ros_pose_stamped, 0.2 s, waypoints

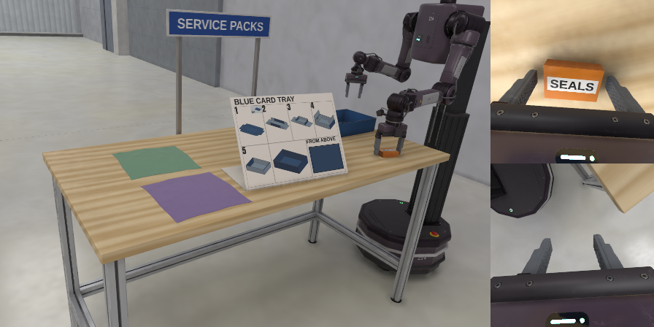R 362 -202 116, 0 0 -100, 99 -17 0, 60. L 451 449 17, 0 0 -100, -98 -18 0, 99. Base. Camera 1262 1885 533, -14 -92 -37, -99 12 7
right_pose: {position: {x: 0.3616, y: -0.2022, z: 0.1160}, orientation: {x: -0.765, y: -0.644, z: -0.001, w: 0.000}}
right_gripper: {position: 0.0597}
left_pose: {position: {x: 0.4510, y: 0.4488, z: 0.0175}, orientation: {x: 0.767, y: -0.642, z: -0.001, w: 0.001}}
left_gripper: {position: 0.0991}
base: {forward: 0.0000, left: 0.0000, turn_left: 0.000}

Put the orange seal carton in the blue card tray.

right_pose: {position: {x: 0.3615, y: -0.2023, z: 0.1160}, orientation: {x: -0.765, y: -0.644, z: -0.001, w: 0.000}}
left_pose: {position: {x: 0.4511, y: 0.4488, z: 0.0177}, orientation: {x: 0.764, y: -0.645, z: -0.001, w: 0.002}}
left_gripper: {position: 0.0941}
